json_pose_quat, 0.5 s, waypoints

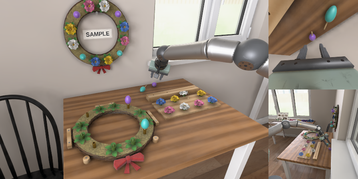R 800 -239 76, 33 -51 -79, 93 29 20, 43. Base. Camera 483 645 454, 42 -79 -45, -88 -47 0
{"arm": {"position": [0.800, -0.239, 0.076], "rotation": [0.304, 0.585, 0.745, -0.102], "gripper": 0.043}, "base": [0.000, 0.000, 0.000]}

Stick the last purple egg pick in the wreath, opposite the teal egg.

{"arm": {"position": [0.814, -0.255, 0.023], "rotation": [0.307, 0.584, 0.744, -0.105]}}
